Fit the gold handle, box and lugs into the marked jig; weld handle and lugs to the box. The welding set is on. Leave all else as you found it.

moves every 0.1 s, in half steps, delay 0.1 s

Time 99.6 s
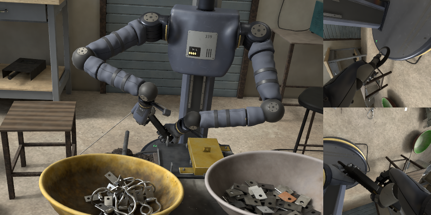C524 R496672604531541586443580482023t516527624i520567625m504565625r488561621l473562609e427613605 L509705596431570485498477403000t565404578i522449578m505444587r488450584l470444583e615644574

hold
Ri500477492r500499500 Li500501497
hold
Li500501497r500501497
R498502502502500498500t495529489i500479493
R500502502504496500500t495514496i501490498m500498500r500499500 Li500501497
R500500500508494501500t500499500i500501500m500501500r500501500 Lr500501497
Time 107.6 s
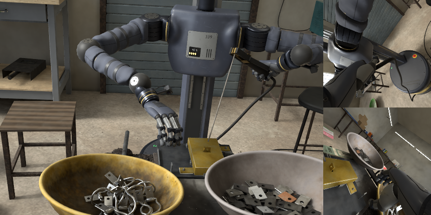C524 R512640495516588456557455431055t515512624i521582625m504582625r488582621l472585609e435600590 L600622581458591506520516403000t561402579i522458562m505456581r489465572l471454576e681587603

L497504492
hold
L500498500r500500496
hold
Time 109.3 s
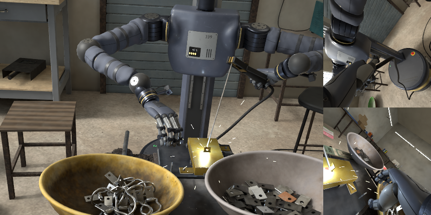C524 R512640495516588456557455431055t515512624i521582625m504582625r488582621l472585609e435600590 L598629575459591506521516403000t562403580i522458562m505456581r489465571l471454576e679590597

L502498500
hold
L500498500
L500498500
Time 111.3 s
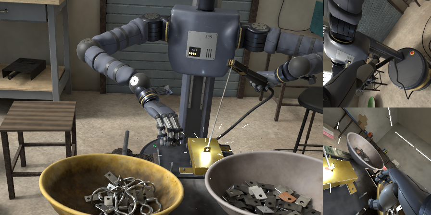C524 R512640495516588456557455431055t515512624i521582625m504582625r488582621l472585609e435600590 L598631574459591506521516403000t562403580i522458562m505456581r489465571l471454576e679590596

L500498500
L500498500
L502498500e500494498
L502498500e498494496
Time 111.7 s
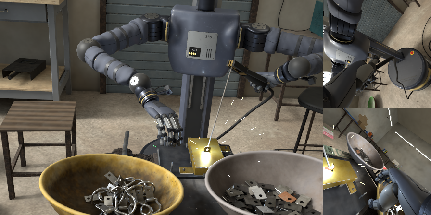C524 R512640495516588456557455431055t515512624i521582625m504582625r488582621l472585609e435600590 L598631574459591506521516403000t562403580i522458562m505456581r489465571l471454576e678591596

L502498498e500498498
Le500500498
L500498500
L500498500
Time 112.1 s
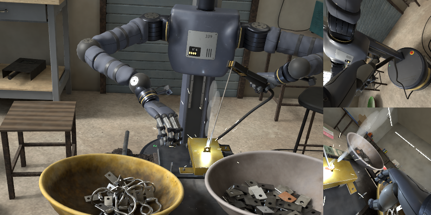C524 R512640495516588456557455431055t515512624i521582625m504582625r488582621l472585609e435600590 L598632573459591506521516403000t562403580i522458562m505456581r489465571l471454576e678590596

hold
L502498500
L502500500
hold
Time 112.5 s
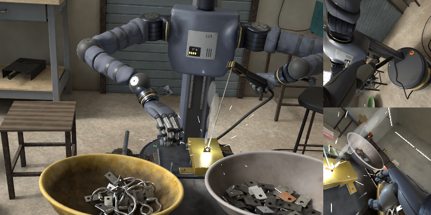C524 R512640495516588456557455431055t515512624i521582625m504582625r488582621l472585609e435600590 L598632573459591506521516403000t562403580i522458562m505456581r489465571l471454576e678590596

L500498500
L500498498i500499497
hold
L502498500
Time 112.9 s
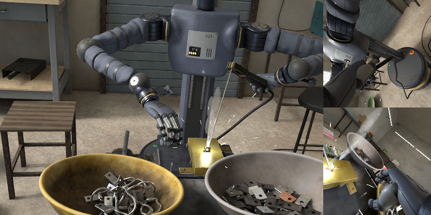C524 R512640496516588456557455431055t515512624i521582625m504582625r488582621l472585609e435600590 L598633573459591506521516403000t562403580i522458562m505456581r489465571l471454576e678590596

L502498500t502501500
L500498500
L500498500
L500498500
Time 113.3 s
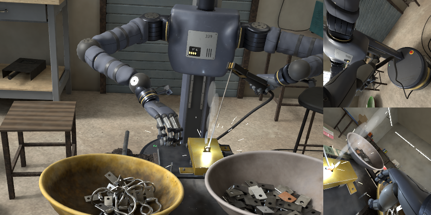C524 R512640496516588456557455431055t515512624i521582625m504582625r488582621l472585609e435600590 L598633573459591506521516403000t562403580i522458562m505456581r489465571l471454576e678590595

L502498500
L502498500
L500500500
L500500498
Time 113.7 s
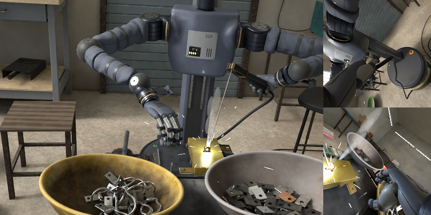C524 R512640495516588456557455431055t515512624i521582625m504582625r488582621l472585609e435600590 L598634572459591506521516403000t562403580i522458562m505456581r489465571l471454576e678590595

hold
hold
L502498500
hold
L500500500
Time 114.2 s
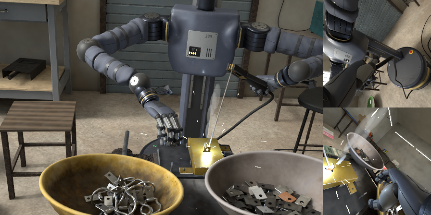C524 R512640496516588456557455431055t515512624i521582625m504582625r488582621l472585609e435600590 L598634572459591506520516403000t562403580i522458562m505456581r489465571l471454576e678591595

hold
L500498498
L502498498
hold
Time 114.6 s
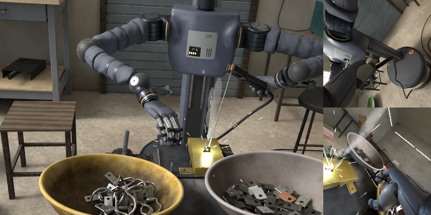C524 R512640496516588456557455431055t515512624i521582625m504582625r488582621l472585609e435600590 L598635572459591506520516403000t562403580i522458562m505456581r489465571l471454576e678591595

L502498500
L500500500
L500500500
hold
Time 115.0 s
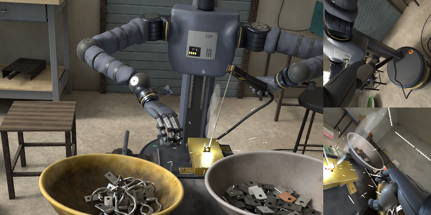C524 R512640496516588456557455431055t515512624i521582625m504582625r488582621l472585609e435600590 L598635571459591506520516403000t562403580i522458562m505456581r489465571l471454576e678591595

L502494504
L508476521
L512460539
L510466533m500500495r500500496
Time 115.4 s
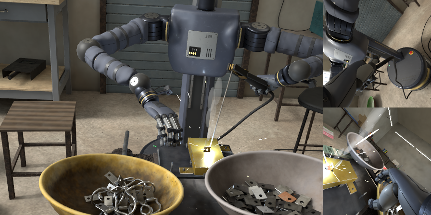C524 R512640495516588456557455431055t515512624i521582625m504582625r488582621l472585609e435600590 L599633574459591506521516403000t562403579i522458562m505456581r489465571l471454576e678590596

hold
L502494500
hold
hold
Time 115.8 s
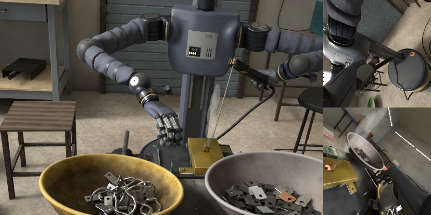C524 R512640495516588456557455431055t515512624i521582625m504582625r488582621l472585609e435600590 L600630577459591506521516403000t562403580i522458562m505456581r489465571l471454576e680589600

R501498506496502498500 L513494511502502502500
R503498510492504497500 L526494519502502504500
R508496519487506495500 L544496533505502506500
R511494527483508492500 L559502542507502507500
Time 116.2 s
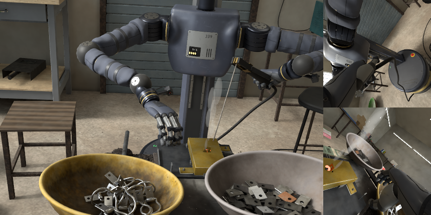C524 R513640497516586452555452432055t515512624i521582625m504582625r488582621l472585609e435603592 L603630579457590507520517404000t562403580i522458562m505456581r489465571l471454576e681588603

R512494537477512489500 L563514543507502507500
R515492545472516487500 L555524538505504507500
R516492553472520485500e519608558 L537530524505504506500
R518494556472524483500e529608561 L519530510504502502500
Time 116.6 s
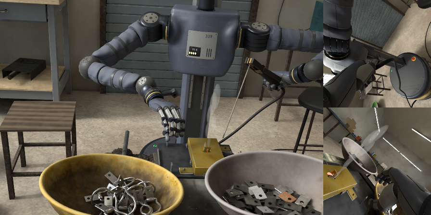C524 R516638504518575437544436436055t515512624i521582625m504582625r488582621l472585609e434620600 L615634588451587510518521404000t562403580i522458562m505456581r489465571l471454576e685585618

R519498560476526483500e543606564 L504522500
R522498566478528482500e556600564 L495512494
R522502568482532484500 L495506494
R522506570486534483500 L498502496
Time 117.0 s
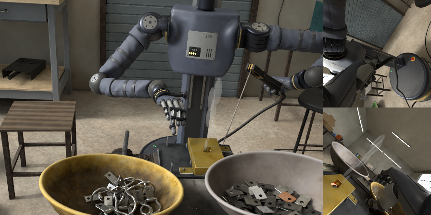C524 R519637517512561422522422442055t515512624i521582625m504582625r488582621l472585609e442642614 L615639588451586511518522404000t562403579i522458562m505456581r489465571l471454576e685585618

R522510570490534485500
R522514570492536485500
R520522568496536486500e585552555 L500496502
R519526564501536488500e582542549
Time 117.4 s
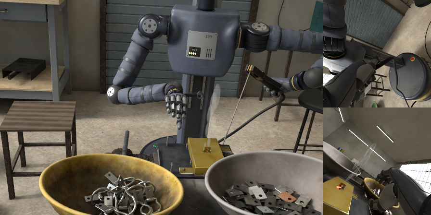C524 R523639532498555417498417445055t515512624i521582625m504582625r488582621l472585609e459659628 L615640587451587511518522404000t562403579i522458562m505456581r489465571l471454576e685586617

R517534558505538489500e584534547
R514540555507538491500e584528545
R512544549509536493500e575520540
R509546543509534495500
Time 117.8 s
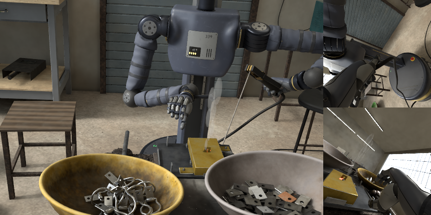C524 R525648545478560423474420446055t515512624i521582625m504582625r488582621l472585609e480667641 L615640587451587511518522404000t562403579i522458562m505456581r489465571l471454576e685586617

R506542534509530495500
R503538526510524497500
R502528516508516499500
R499518510504510500500
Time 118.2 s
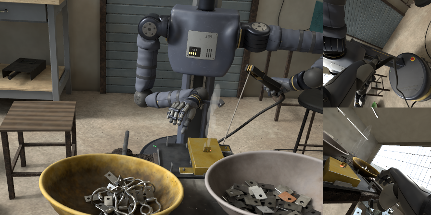C524 R525656551467564431463424447055t515512624i521582625m504582625r488582621l472585609e488668645 L615640587451587511518522404000t562403579i522458562m505456581r489465571l471454576e685586617

R499510506502506500500
R500504502
hold
hold
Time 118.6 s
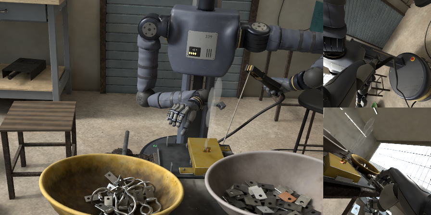C524 R525657552464565433461425447055t515512624i521582625m504582625r488582621l472585609e491668646 L615640587451587511518522404000t562403579i522458562m505456581r489465571l471454576e685586617

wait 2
L490500501
L482506500
L481510496
L485510494
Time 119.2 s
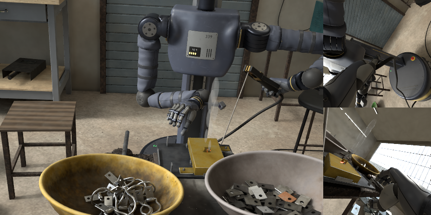C524 R525657552464565433461425447055t515512624i521582625m504582625r488582621l472585609e491668646 L613641587451587511518522404000t563403579i522458562m505456581r489465571l471454576e685586616

L491506495
L496502498
L498498500
L500498500
